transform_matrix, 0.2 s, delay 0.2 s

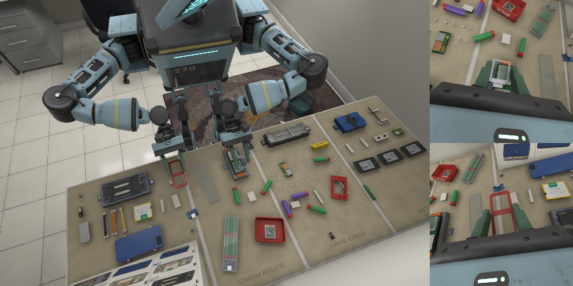R 541 -152 90, 81 11 -58, 14 -99 1, 46. L 541 95 70, 74 9 -67, 12 -99 -1, 38. Camera 926 -66 869, -52 8 -85, 20 98 -3
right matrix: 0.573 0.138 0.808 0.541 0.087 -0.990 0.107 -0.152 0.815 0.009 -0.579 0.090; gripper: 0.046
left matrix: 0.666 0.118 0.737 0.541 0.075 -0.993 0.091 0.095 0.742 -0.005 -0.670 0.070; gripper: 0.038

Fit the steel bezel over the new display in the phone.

right matrix: 0.572 0.138 0.809 0.540 0.087 -0.990 0.108 -0.152 0.816 0.009 -0.578 0.091; gripper: 0.037
left matrix: 0.663 0.117 0.739 0.543 0.076 -0.993 0.089 0.081 0.744 -0.003 -0.668 0.056; gripper: 0.000
